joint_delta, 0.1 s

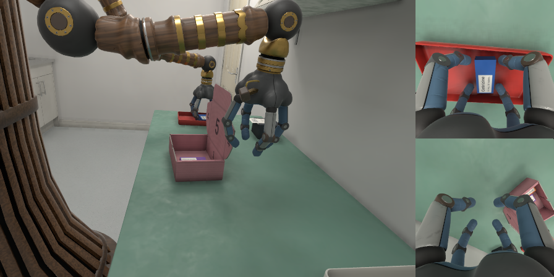R joints 20 23 -20 82 14 -105 -93, 690 -278 1043, -3 10 -99, -8 99 11, 64, tips 0 -42 179, 41 0 179, 0 41 179, -42 0 179. L joints 19 23 5 58 -1 -81 -152, 660 467 886, 0 -1 -100, 63 77 0, 89, tips 0 54 179, 54 0 179, 0 -54 178, -54 0 179. Torso joints 690. Base. Camera 483 -849 1266, 15 92 -36, 99 -12 9

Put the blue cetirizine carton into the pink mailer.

R500500500500500500500501t500500500i500500500m500500500r500500500 L500500500500500500500491t500495500i495500500m500504500r505500500 B500500500
